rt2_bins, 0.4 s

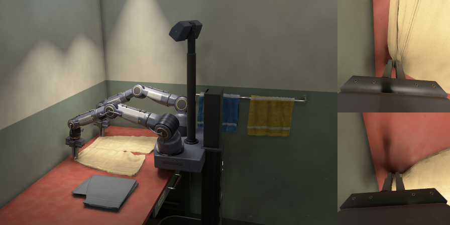R 703 -236 849, 11 0 -99, -99 0 -11, 10. L 705 125 849, 11 0 -99, -99 0 -11, 10. Base. Camera -423 1797 1768, 27 -91 -32, -96 -28 -2

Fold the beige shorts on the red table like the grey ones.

0 128 128 129 128 128 128 209 128 128 129 128 128 128 209 128 128 128
